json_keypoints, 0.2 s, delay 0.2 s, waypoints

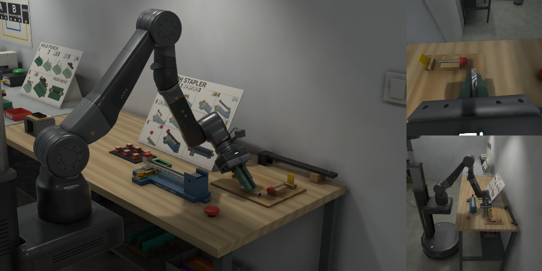R 547 -252 32, 5 -70 -71, -100 -7 0, 12. Base. Camera -596 -1212 668, 67 68 -30, 72 -70 2
{"arm": {"points": [541.4, -167.2, 117.4, 563.3, -250.6, 32.4, 531.3, -252.9, 32.4]}, "base": [0.0, 0.0, 0.000]}

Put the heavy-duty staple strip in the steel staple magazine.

{"arm": {"points": [539.5, -164.2, 125.9, 559.4, -247.7, 40.9, 531.7, -249.7, 40.9]}, "base": [-0.1, -0.3, 0.000]}
